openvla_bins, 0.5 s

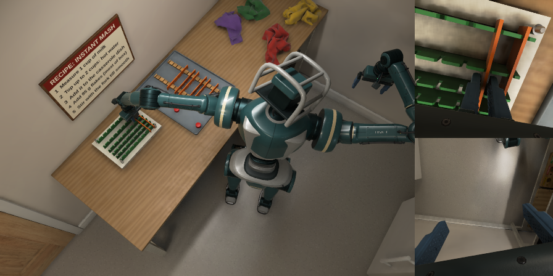R 710 -221 1405, 3 40 91, -96 -24 14, 110. L -393 -104 1731, 4 40 91, 62 -73 29, 12. Base. Camera 2379, -3 -40 -91

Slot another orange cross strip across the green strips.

128 128 128 128 128 128 255 130 117 112 128 130 131 32 128 128 128
